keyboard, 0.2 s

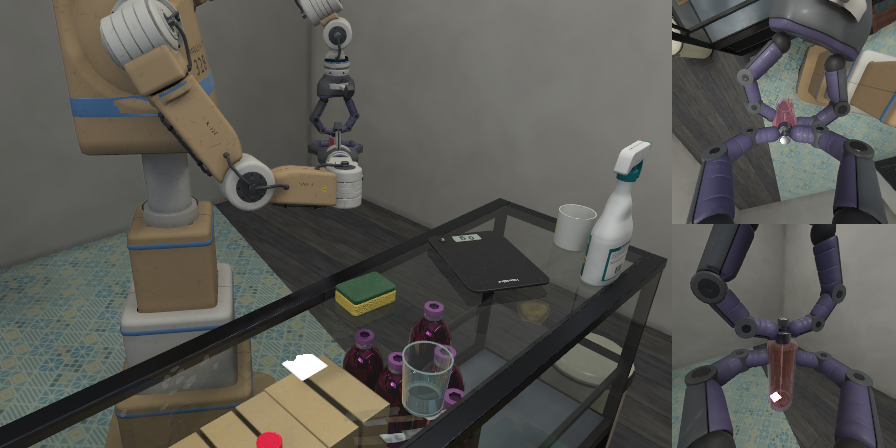R 7 444 1335, -6 1 100, 100 1 6, 23, tips 0 -22 130, 0 18 130. L 7 423 1329, 0 100 0, -91 0 -42, 10, tips 0 14 130, 0 -12 130. Camera 585, 1 45 89, 100 -2 0

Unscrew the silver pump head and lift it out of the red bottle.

R> x15 L> q11 x10
